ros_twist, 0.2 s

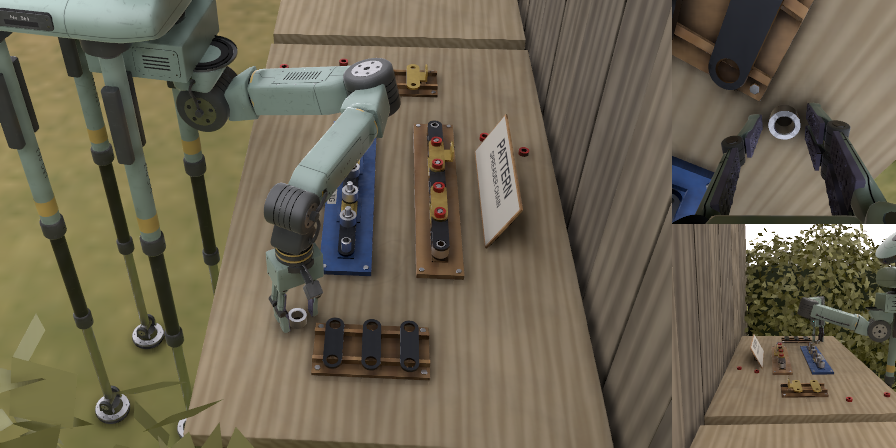R 507 -405 28, 0 0 -100, -78 -62 0, 47. Base. Camera 777 -1319 1125, -16 71 -68, 98 21 -1

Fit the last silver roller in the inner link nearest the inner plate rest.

twist: {linear: {x: 0.000, y: 0.000, z: -0.026}, angular: {x: 0.01, y: -0.04, z: 0.05}}
gripper: {position: 0.020}
cmd_vel: {linear: {x: 0.000, y: 0.000}, angular: {z: 0.00}}
